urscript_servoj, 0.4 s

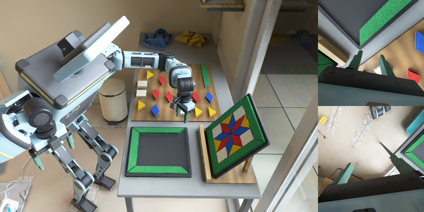R joints 149 72 -77 129 -57 113 -103, 332 -317 251, 0 0 -100, 20 98 0, 110. L joints 108 46 -69 98 82 -101 115, 543 264 57, 0 -1 -100, -92 40 0, 49. Torso joints 328. Base. Camera 927 -615 988, -38 64 -67, 86 51 0
servoj([2.6002, 1.2516, -1.3468, 2.2535, -1.0009, 1.9641, -1.8046]) # right
rq_move(0) # right
servoj([1.8868, 0.8091, -1.2091, 1.7062, 1.4329, -1.7647, 2.0156]) # left
rq_move(142) # left
set_torso([0.328])
set_base([0.000, 0.000, 0.0000])

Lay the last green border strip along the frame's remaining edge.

servoj([2.5983, 1.2518, -1.3482, 2.2547, -1.0029, 1.9630, -1.8047]) # right
servoj([1.8576, 1.0145, -1.1826, 1.7058, 1.4544, -1.7397, 2.0020]) # left
set_base([0.000, 0.000, 0.0001])
